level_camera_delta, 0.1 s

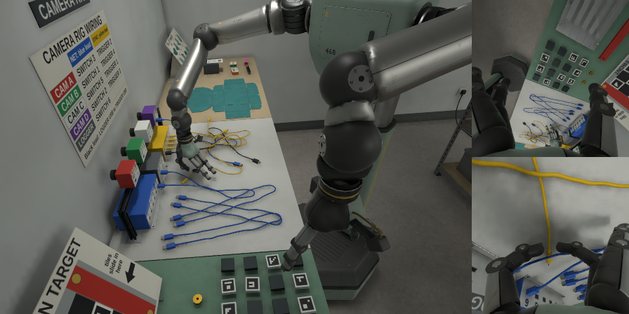R -228 768 887, 2 99 -11, 88 -7 -46, 17, tips 0 -19 129, 23 100 132, 0 16 130, -23 103 129. L 136 457 300, -1 100 0, -92 -1 -40, 126, tips 0 76 145, 23 -102 129, 0 -74 147, -23 -102 129. Base. Camera 791, -3 62 78, 100 5 0

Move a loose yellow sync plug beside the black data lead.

R501515502500500500500t500500500i500504496m500500500r500500500 L500500500t500500500i500500501r500500501 B500500500
